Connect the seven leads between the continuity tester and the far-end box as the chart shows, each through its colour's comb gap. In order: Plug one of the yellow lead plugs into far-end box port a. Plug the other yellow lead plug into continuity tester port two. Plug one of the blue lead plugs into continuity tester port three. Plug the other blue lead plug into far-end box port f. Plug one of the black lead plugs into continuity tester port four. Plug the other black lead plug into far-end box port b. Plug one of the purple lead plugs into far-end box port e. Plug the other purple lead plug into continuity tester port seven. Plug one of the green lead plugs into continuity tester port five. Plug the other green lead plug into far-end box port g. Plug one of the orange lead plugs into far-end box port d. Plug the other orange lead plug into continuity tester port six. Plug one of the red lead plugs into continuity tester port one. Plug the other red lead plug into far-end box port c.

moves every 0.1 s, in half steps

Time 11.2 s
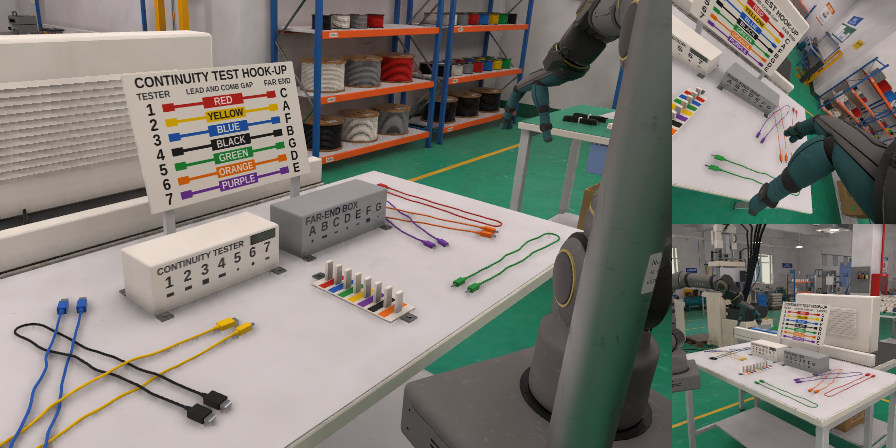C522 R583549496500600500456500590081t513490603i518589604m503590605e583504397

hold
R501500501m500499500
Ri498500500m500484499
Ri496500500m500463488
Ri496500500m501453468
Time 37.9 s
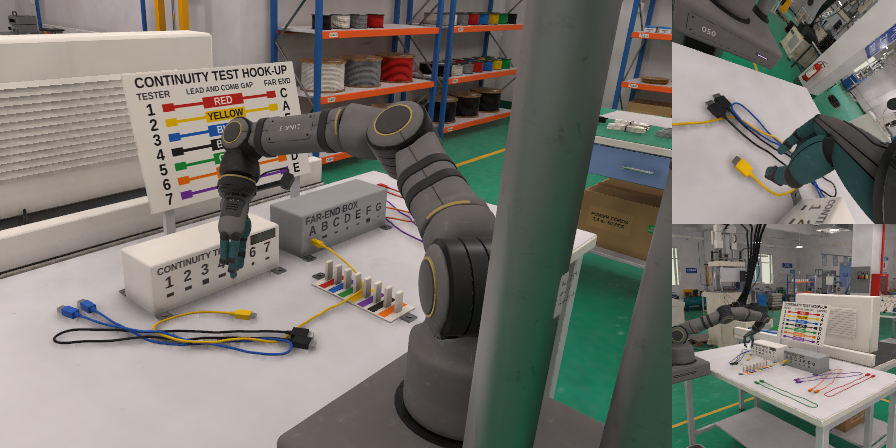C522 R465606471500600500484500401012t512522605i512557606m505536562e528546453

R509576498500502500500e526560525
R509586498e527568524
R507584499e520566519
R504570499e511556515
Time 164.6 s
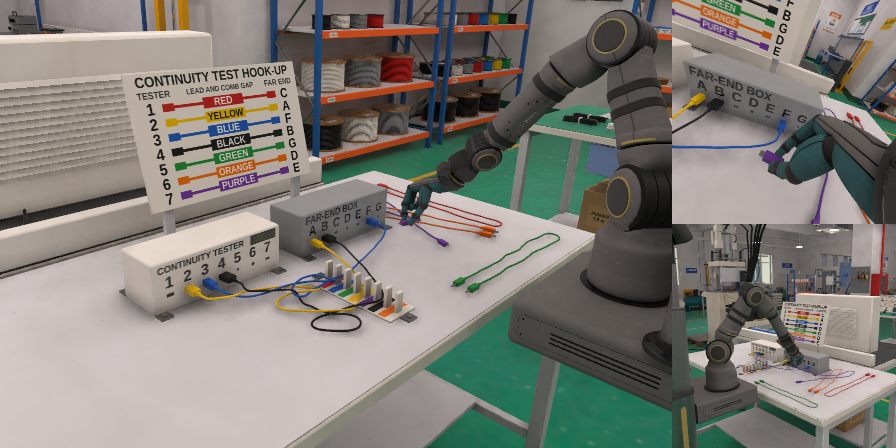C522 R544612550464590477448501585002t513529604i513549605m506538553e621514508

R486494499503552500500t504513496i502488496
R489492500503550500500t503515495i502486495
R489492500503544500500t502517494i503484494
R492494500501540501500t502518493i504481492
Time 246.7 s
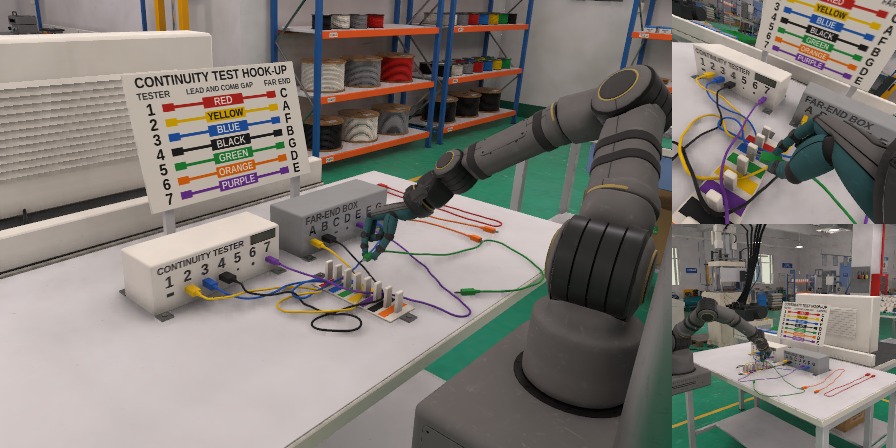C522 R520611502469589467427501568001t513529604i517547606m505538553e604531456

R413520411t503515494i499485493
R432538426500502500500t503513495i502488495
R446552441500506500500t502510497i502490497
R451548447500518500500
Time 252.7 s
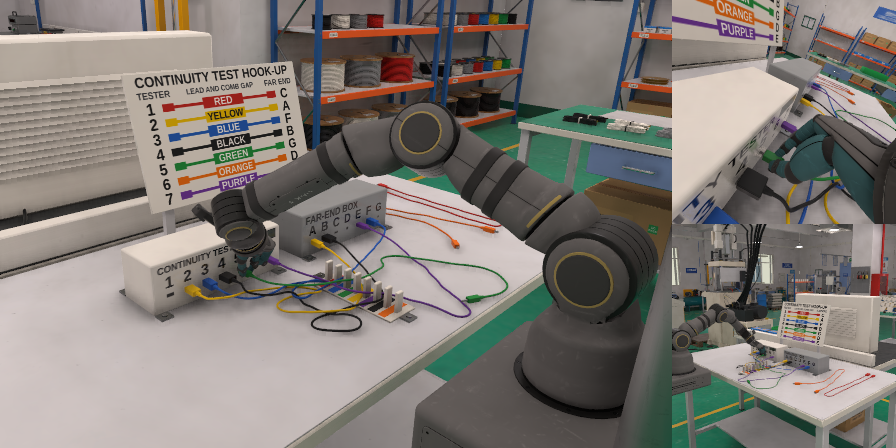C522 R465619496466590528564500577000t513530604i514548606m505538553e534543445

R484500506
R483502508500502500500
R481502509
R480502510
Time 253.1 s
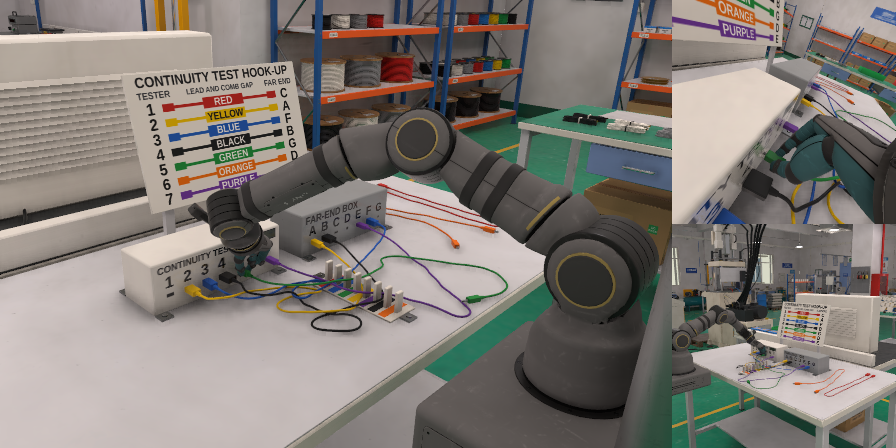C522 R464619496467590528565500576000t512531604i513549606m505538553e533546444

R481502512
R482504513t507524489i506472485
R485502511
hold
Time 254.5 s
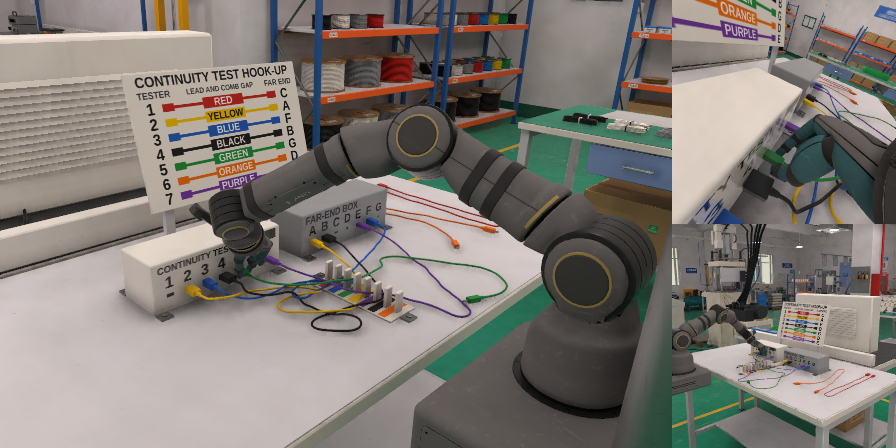C522 R464619496466590528564500577004t509528604i513551606m505538553e534544445

R512480495t500496500i499506500m500500501
R510470493t502494500i500504499m500499504
R517452489t503495500
R529436484500498500500t503498501m500499506
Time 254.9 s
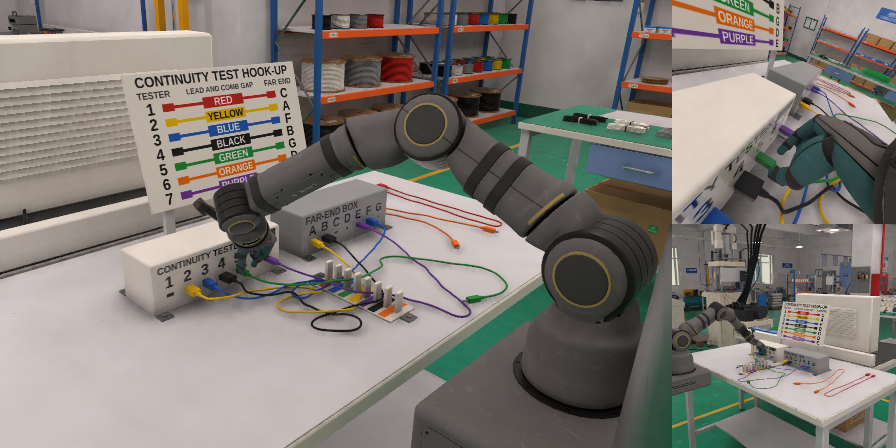C522 R466615495466590528563500578011t510523604i513556605m505537556e536540444

R555426483500490500500
R583428484499482499500m500500504
R621446493499470499500
R649468499499460499500i500499500m500500502
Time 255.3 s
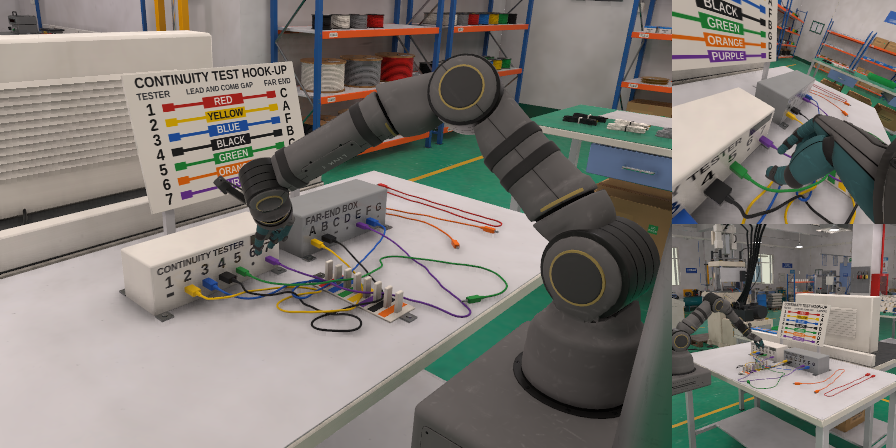C522 R474605493464590526558500581011t512523605i513556605m505536561e548525442

R672488505499452499500
R681496508499448499500
R684500511499444499500m500501501
R678502514499446499500
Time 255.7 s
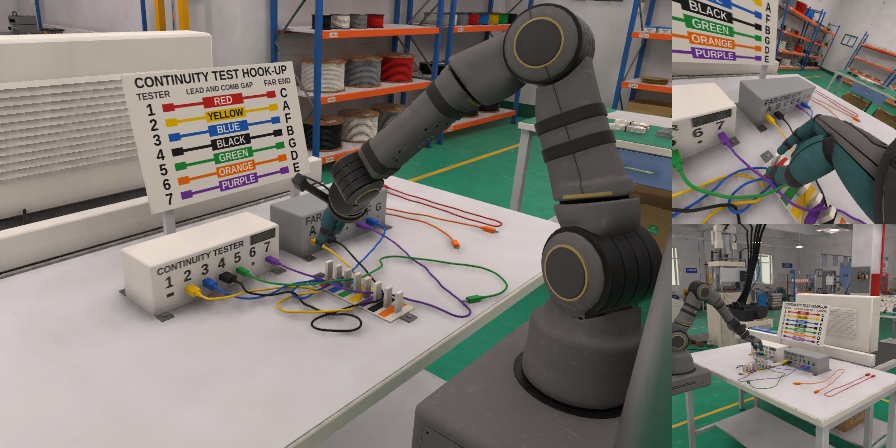C522 R503602494458589515532499595011t512523605i513556605m505536562e568510431

R647504512497454497500
R609504509497466497500
R578504508497474497500
R562504508499478499500e534496496
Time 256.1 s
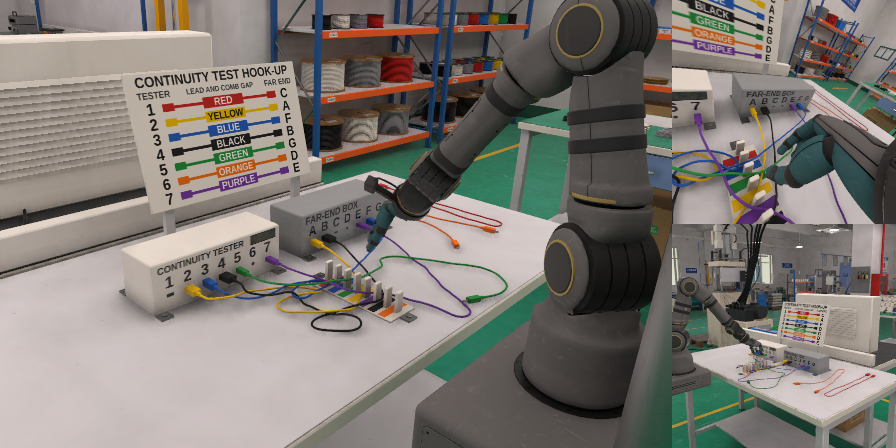C522 R523602495456590505511499599011t512523605i513556605m505537563e576506422

R559506508499480499500e544498506
R559506508499480499500
R563502510499480499500
R570498509499478499500
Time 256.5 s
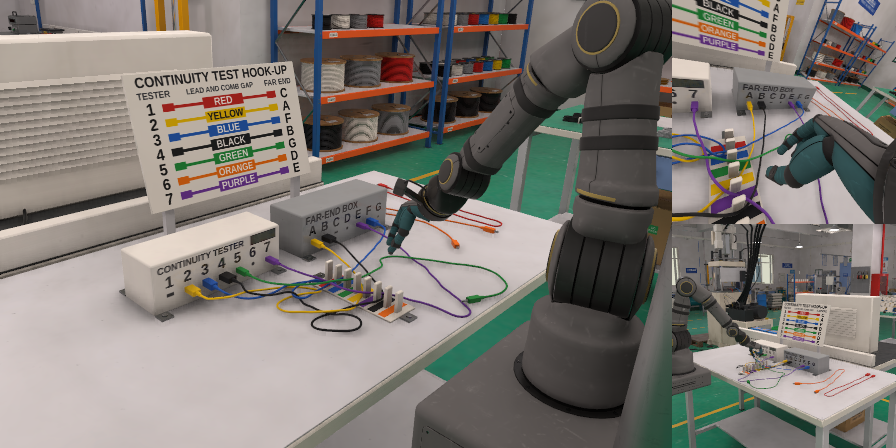C522 R531603496457590500501500600011t512523605i513556605m505537563e584506424

R576496509500478500500
R578494508500476500500
R586494508501474501500
R612496504501468501500
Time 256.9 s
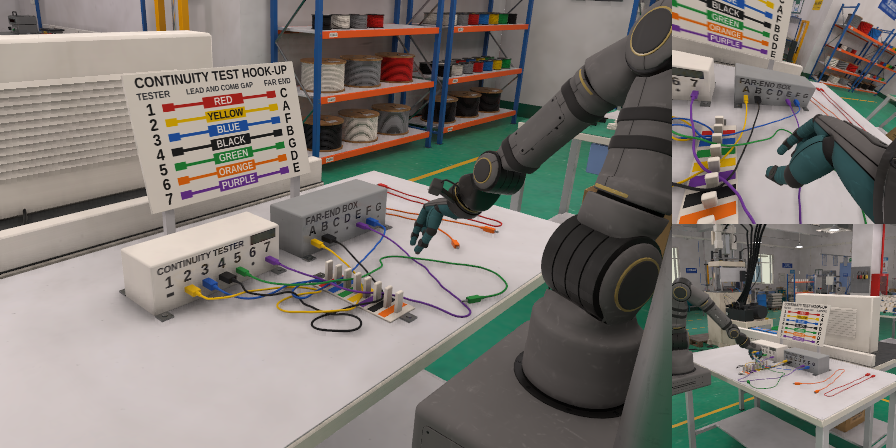C522 R542603496457590495489501599011t512523605i513556605m505537563e602510425

R640498499501462501500
R655500494500458500500
R649508491500460500500
R618530490500468500500
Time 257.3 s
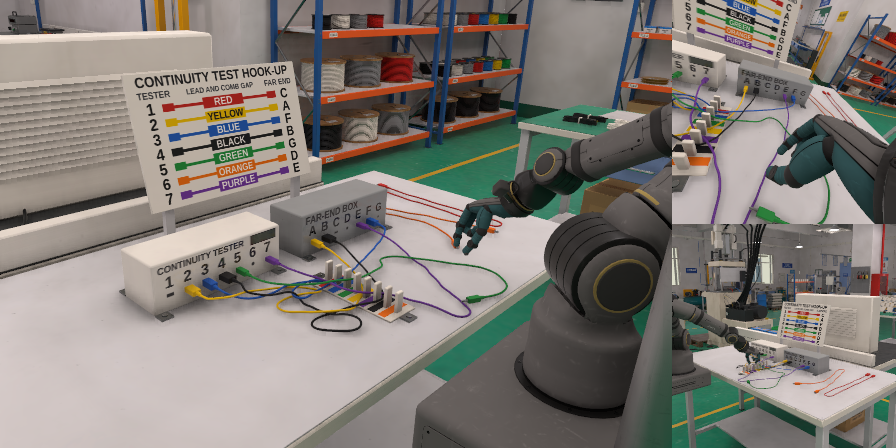C522 R566603496459590486467500594011t512523605i513555605m505537563e630526418

R584550491500478500500
R548558494
R523552498499494499500
R508534500
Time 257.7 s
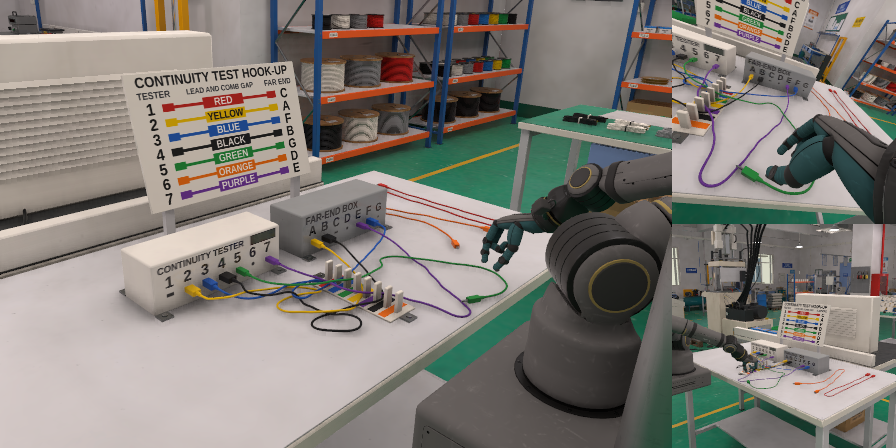C522 R576609494460590482458499591011t512523605i513555605m505537563e639538415

hold
hold
hold
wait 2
R497500500
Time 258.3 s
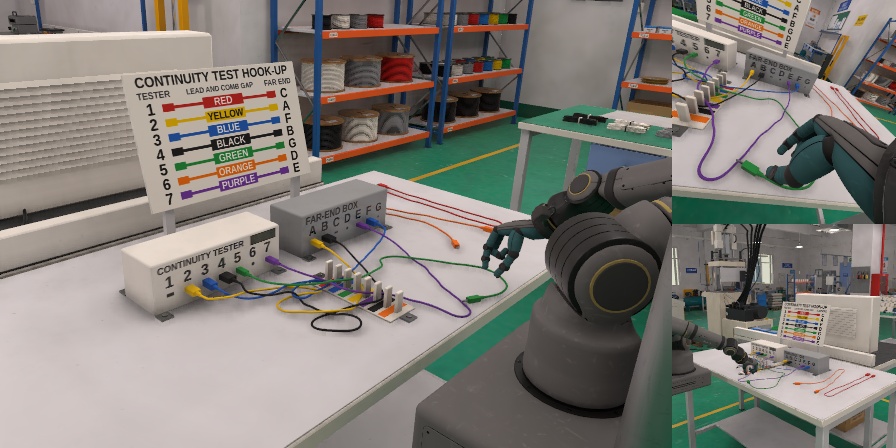C522 R577613494461590482457500590011t512523605i513555605m505537563e639538416

R496500501
hold
hold
hold
R497502500
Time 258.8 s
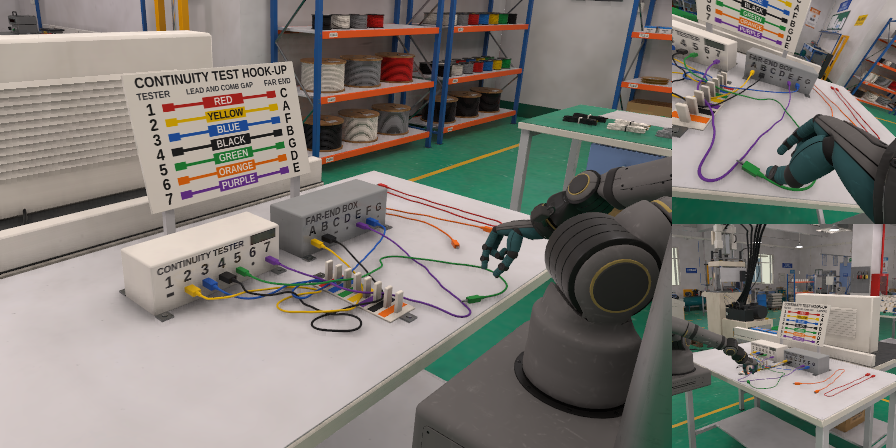C522 R577613494461590482457500590011t512523605i513555605m505537563e639538416

R490514495
R482530492
R472550487
R468564483
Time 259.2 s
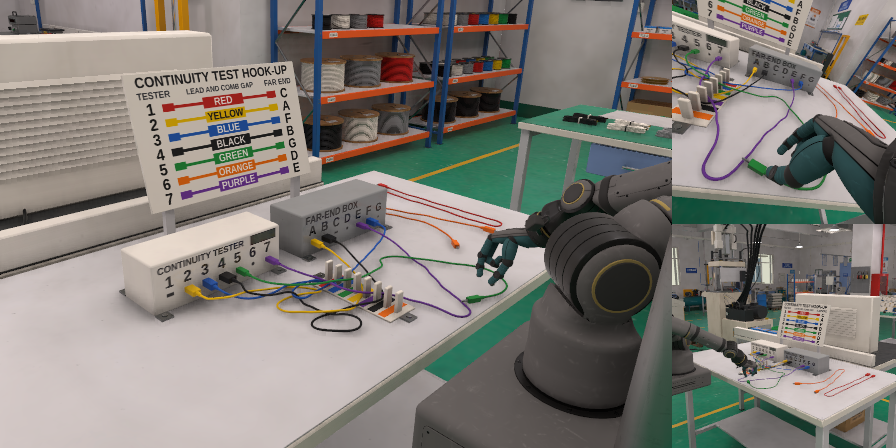C522 R574617493461590481457500590011t512523605i513555605m505537563e639538418

R474564486
R483554491
R492534497
hold
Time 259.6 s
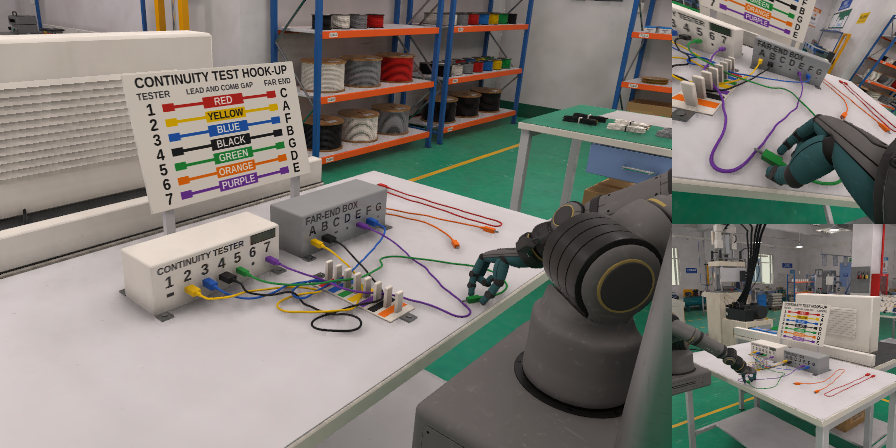C522 R572625491461590482457500590011t512523605i513555605m505537563e638540423

hold
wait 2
Rt500505500i500496500
hold
Rt500506500i500496500
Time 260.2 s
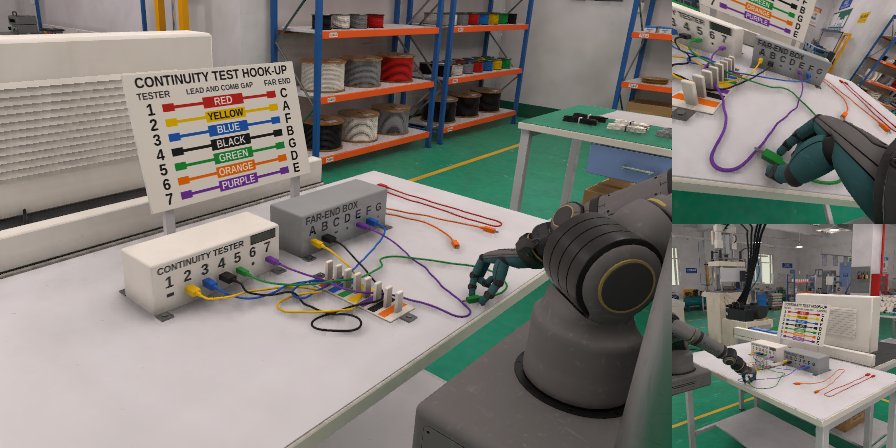C522 R572625491461590481457500590008t513525605i513553605m505537563e638540423

Rt499506499i500496500
Rt499506499i500496500
Rt499506499i500495500
Ri500496499
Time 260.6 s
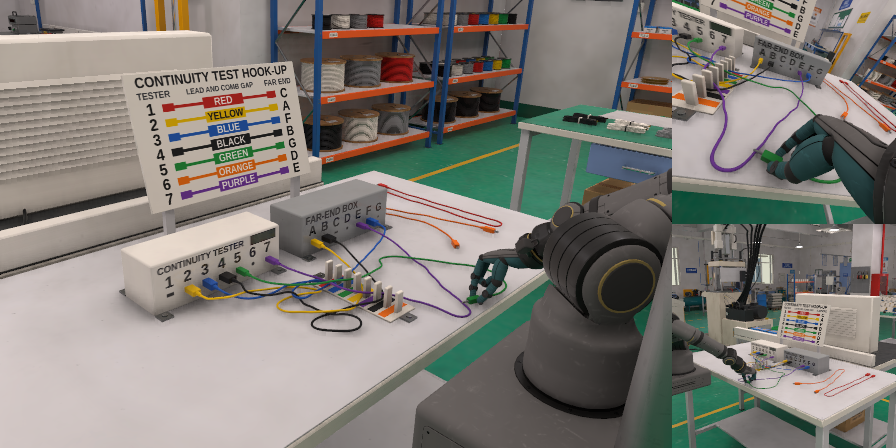C522 R571625491461590481457500590003t514528605i513550606m505537563e638540424

Rt500513495i502488495m500500498
Rt501521491i504480491m500500497
Rt501523490i504479490
Rt501523490i504479490m500500497
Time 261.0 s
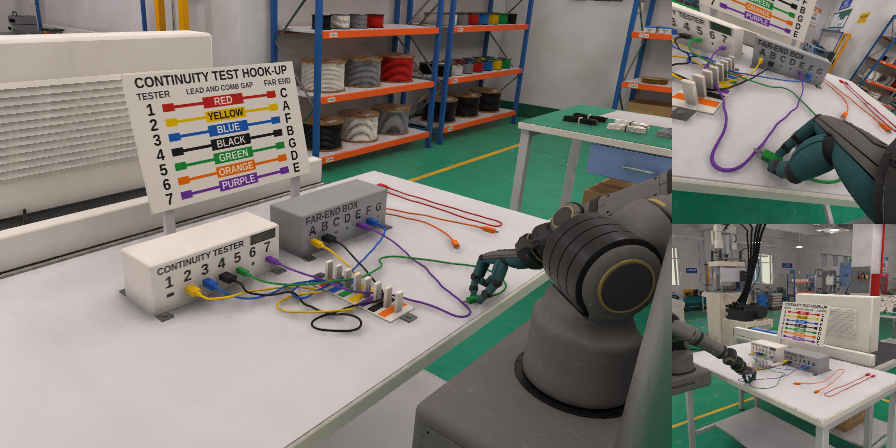C522 R571626491461590481457500590000t514530604i513548605m505537561e638540424

hold
Rm500500497
hold
hold
R499484501m500500498
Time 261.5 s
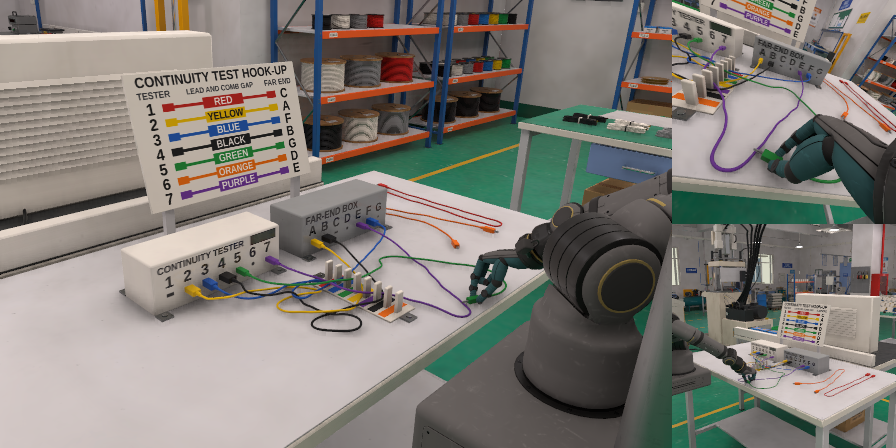C522 R571626491461590481457500590000t514530604i514548605m505537557e638540424

R499466501
R497440503500502500500t501519493i503481492m500500498
R494424505500506500500t502512496i502488495m500500498
R481426518500518500500t501510497i501490496m500500498
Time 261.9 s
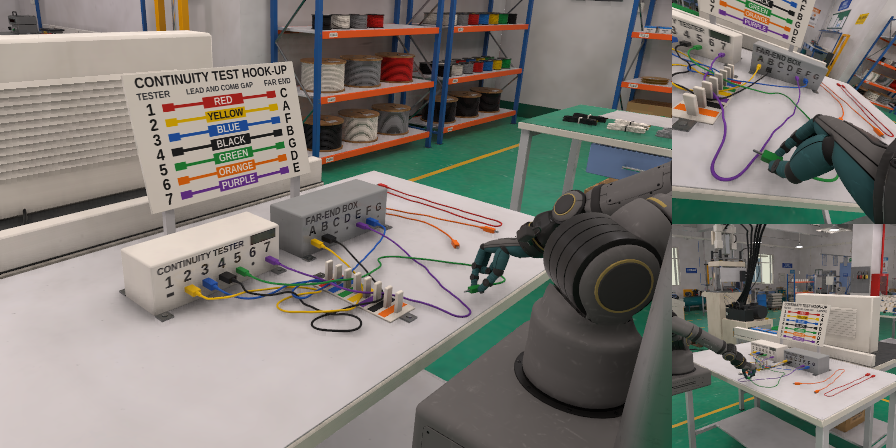C522 R571619492461590482458500591001t513530604i514549605m505537555e637536420

R465440530499532499500t501511497i501489496
R443464547497550497500t501511497i501490497m500501499
R428484555496562496500
R427496551499564496500t502512496i502488496
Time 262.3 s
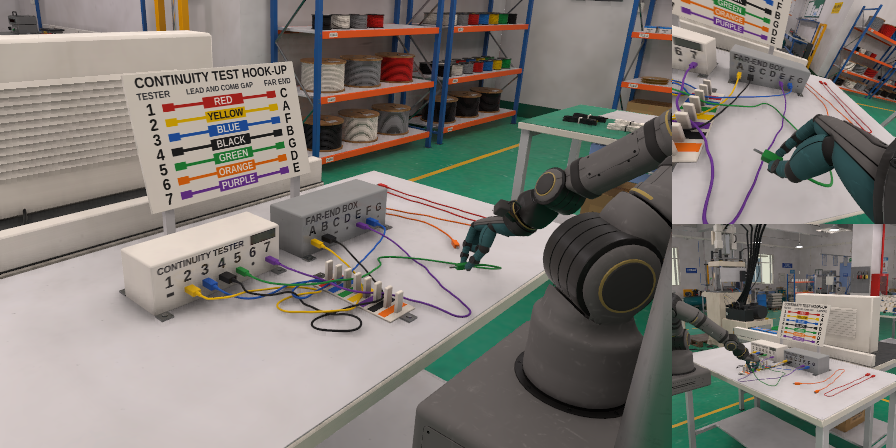C522 R564611497459591489479502598002t513530605i513549606m506538553e623521424

R433498540502558496500t502514495i503486494
R441496530502552496500t502516494i503484493
R445494523502548496500t502519492i503481491e347460507
R445494520502546496500t502521490i503479490e368476498
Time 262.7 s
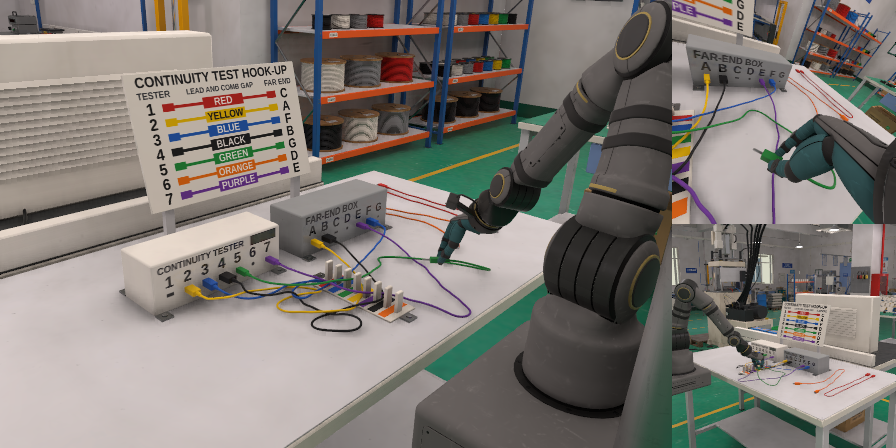C522 R554612503459591500508504600001t514530605i514549605m506538553e595510431

R446492515503544497500t502522490i503478489
R446494512502542496500
R440496512500546497500t503522491
R433498515497552497500
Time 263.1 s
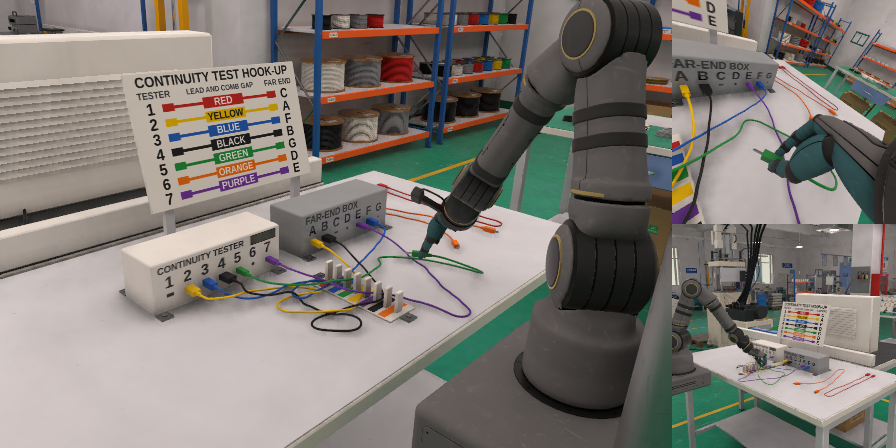C522 R546611506462592511531502595001t514530604i514548605m506538553e580508430

R426502519497560497500
R421504523494562497500
R422506525494562497500
R435506521493552498500
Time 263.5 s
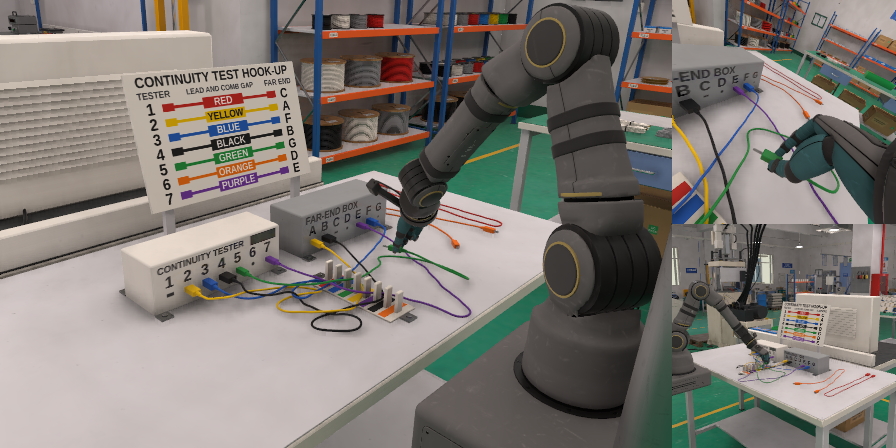C522 R535611510468593521560503580001t514530604i514548605m506538553e571511436

R451504515496540498500
R471502507497524500500
hold
Rt502516494i502485494
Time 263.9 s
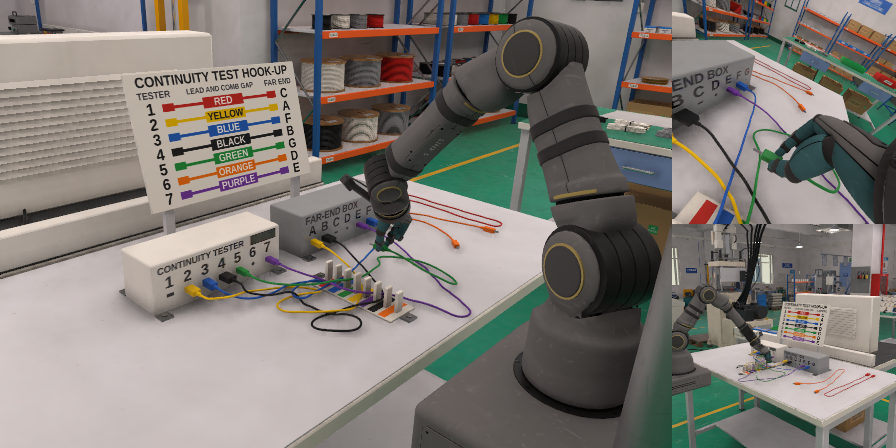C522 R529611512473593524573504569001t514530604i514548605m506538553e566515441

R499500501t502510497i501490497m500500499
hold
hold
hold
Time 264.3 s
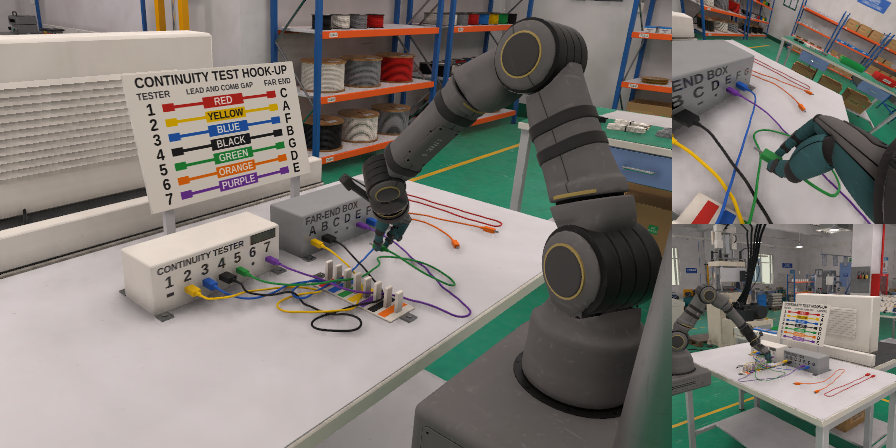C522 R528611512473593524573504568002t515529605i514549606m506538552e566515441

B501498500
B504489500
B509475501
B515461501
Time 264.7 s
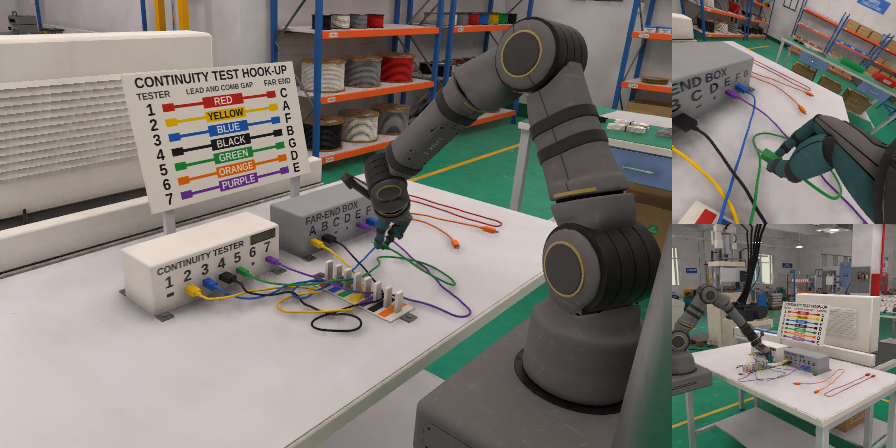C522 R530611515473593524573503568002t515529605i514549606m506538552e568515445

B520450501
B522442501
B523438501
B523439501
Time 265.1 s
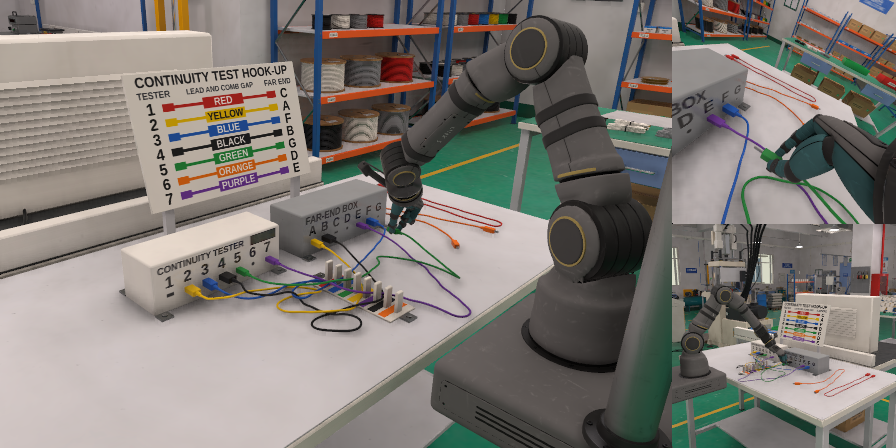C522 R539611537473593524573504568002t515529605i514549606m506538552e577515466

B522444501
B519452501
B515462501
B509476501
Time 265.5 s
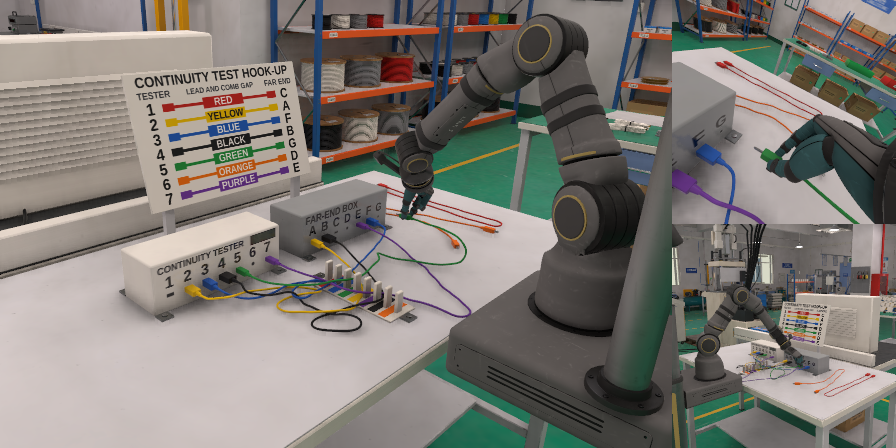C522 R546611557472593524573504569002t515529605i514549606m506538552e584515486

hold
hold
hold
Rt499510497i501489496
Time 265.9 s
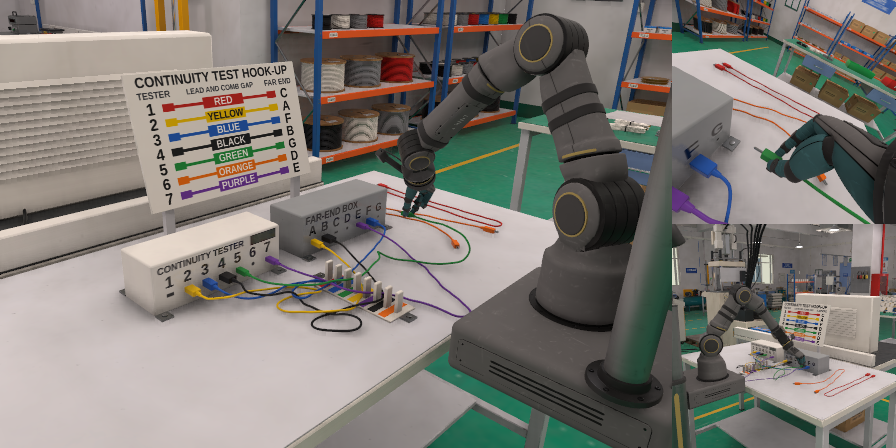C522 R547611559472593524573504569002t515529605i514549606m506538552e585515488

hold
hold
hold
hold
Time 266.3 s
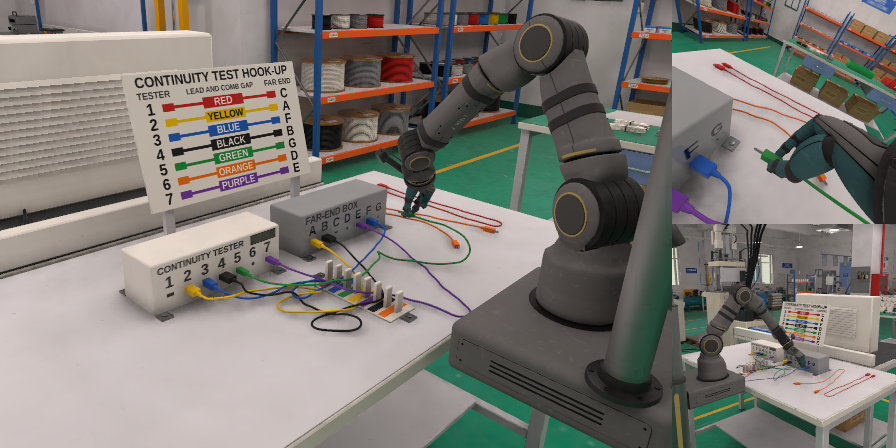C522 R547611559472593524573504569002t514529605i513549606m506538552e585515488

R495508507503498500500
R490518512507494502500
R481530520510490502500
R476538524511488503500
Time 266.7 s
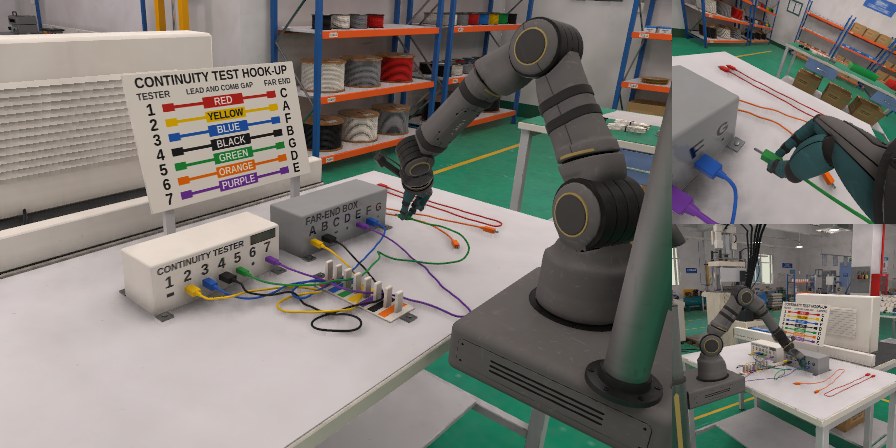C522 R545614561471592526570502571002t514529605i513549606m506538552e584517490

R479536525511488503500
R484530521511490503500
R490518512
hold
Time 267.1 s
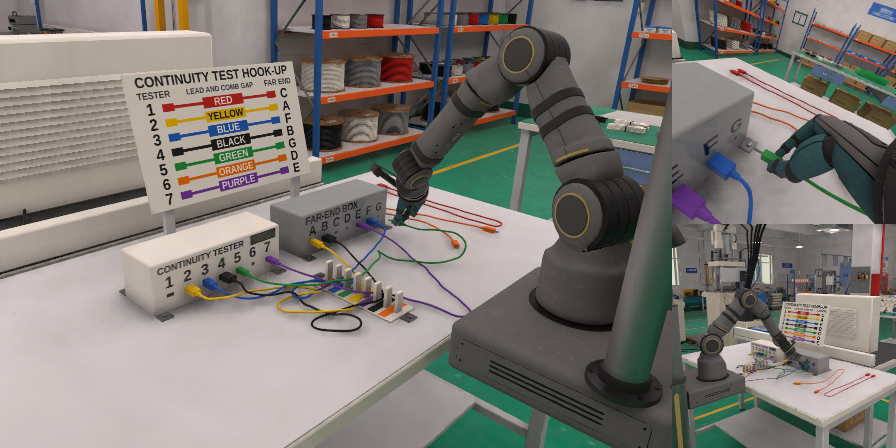C522 R542619564469590529567499574002t514529605i513549606m506538552e581520493

hold
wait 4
R501500501
R503500503
hold
